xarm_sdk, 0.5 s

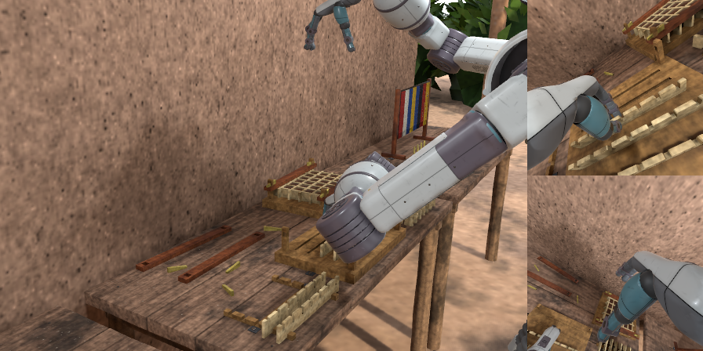R 683 -121 620, 0 0 -100, 100 0 0, 119, tips 21 -14 152, 29 130 154, 6 125 155. L 581 -47 64, -1 0 -100, -100 -1 1, 3, tips 21 -45 153, 30 -68 154, 5 -69 154. Base. Camera -139 1441 754, 54 -79 -30, -83 -56 0
right.set_servo_cartesian([683.1, -120.8, 619.5, 180.0, -0.2, 90.0])
right.set_gripper_position(850)
right.move_thumb(21.3, -13.5, 151.9)
right.move_index(29.2, 129.7, 153.5)
right.move_middle(5.8, 125.0, 154.7)
left.set_servo_cartesian([581.0, -46.8, 64.1, 179.3, 0.0, -89.7])
left.set_gripper_position(23)
left.move_thumb(21.4, -44.9, 152.6)
left.move_index(30.4, -68.2, 154.1)
left.move_middle(5.3, -68.8, 153.9)
base.move(0.0, 0.0, 0.0)

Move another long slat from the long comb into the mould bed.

right.set_servo_cartesian([683.4, -120.9, 619.8, 180.0, -0.2, 90.0])
right.set_gripper_position(611)
right.move_thumb(21.2, -13.5, 151.9)
right.move_index(22.2, 129.7, 152.5)
right.move_middle(8.5, 54.2, 93.9)
left.set_servo_cartesian([581.0, -46.7, 63.1, 179.2, 0.1, -89.7])
left.set_gripper_position(0)
left.move_thumb(22.2, -55.2, 149.2)
left.move_index(29.9, -60.9, 151.4)
left.move_middle(5.7, -64.5, 152.0)
base.move(0.1, -0.1, 0.0)
